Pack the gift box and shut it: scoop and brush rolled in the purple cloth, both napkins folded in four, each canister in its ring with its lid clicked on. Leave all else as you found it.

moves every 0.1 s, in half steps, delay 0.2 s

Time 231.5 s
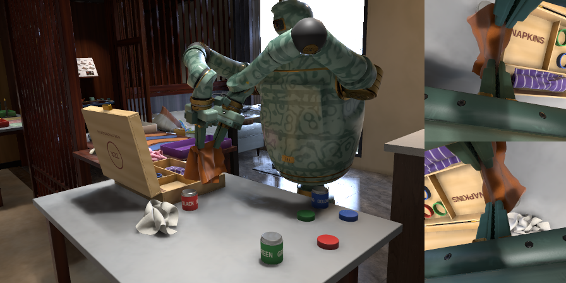C512 R485563525489598519563522425002e487490584 L498566536456589489438479576003e564484493

R437500536508498516500 L438498538508500518500
R439500535509498515500 L439498540509498515500
R442502536509498514500 L441502543509498514500
R441504539509498514500 L442502545509500514500
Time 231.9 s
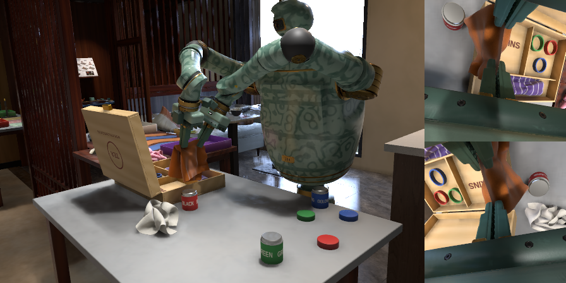C512 R471564532478595524560533427002e485488587 L484566543446584494440467573003e558490498

R445508543509500514500e484504523 L448504549509500514500
R449510546508500512500e478510528 L451508552509500514500
R452512549507498510500e471518533 L453510555508500512500
R453514551509498509500e473520532 L455512554510500511500
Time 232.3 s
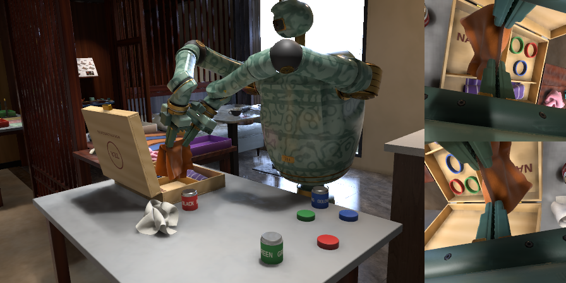C512 R458565541469590530557543430002e483488591 L471567552439579498442457570003e552497505

R455518550509498509500e473524532 L456516556510500511500
R454518548507500510500e477520531 L457518553509500509500
R458524548506500508500e478520528 L461520554508502507500
R459528545505500506500e479528530 L464524555505502506500e485560544
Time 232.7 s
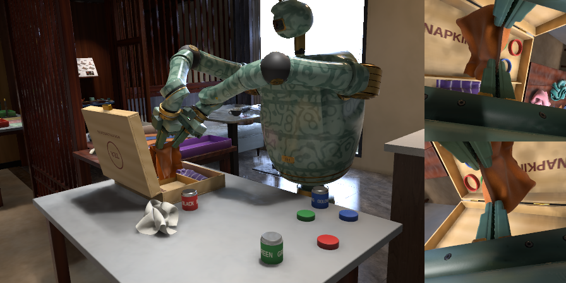C512 R448568551463586535555551434002e477492598 L461570563434575502445449566003e546505514

R468524535504500505500e482526524 L471520547505502506500e491586528
R479518525504500503500 L481514540504504505500e503630516
R488510512 L492508517502500504500e511618508
L499506498e509562505
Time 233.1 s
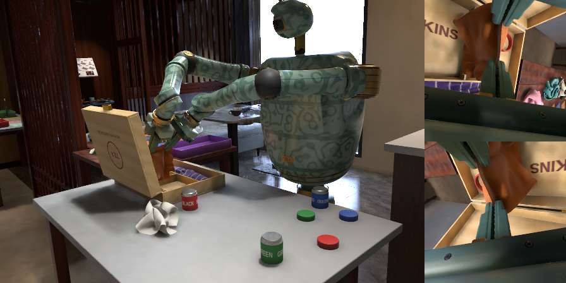C512 R440573561460583539552556436002e473497604 L452575573431572506447444564003e543518523

hold
hold
hold
hold
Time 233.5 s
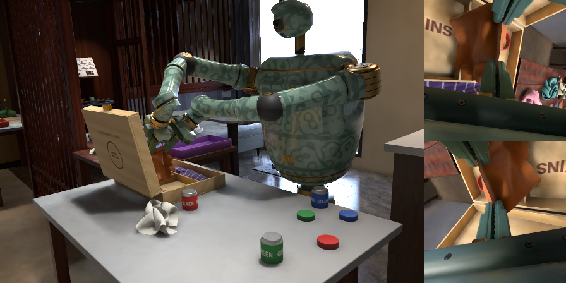C512 R438574563459582540552557436002e472497605 L451576574430571506448443563003e544533524

hold
hold
hold
hold
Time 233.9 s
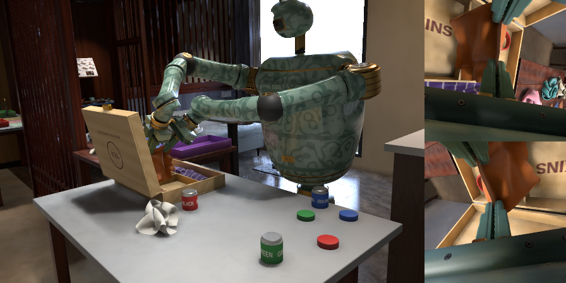C512 R438575563459582540552557436002e472498605 L451576574430571506448443564003e544533524

hold
R499496503505500506500 L499496507506500504500
R497494508512500512500e505502487 L496492511513500509500e502506490
R493492512518500516500 L492490517518502516500e504508485
